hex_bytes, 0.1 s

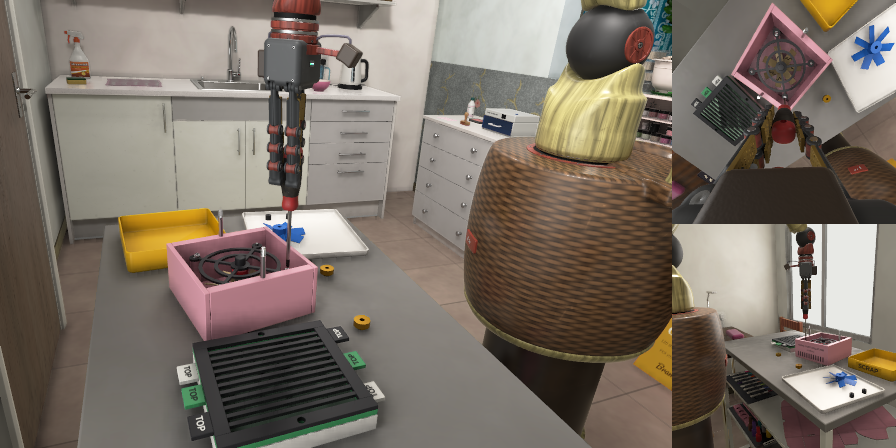R -54 192 681, 0 100 -1, 28 1 96, 29. Camera 434, 3 37 93, 100 -7 0

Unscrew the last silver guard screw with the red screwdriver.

80B803804804809AE0D80
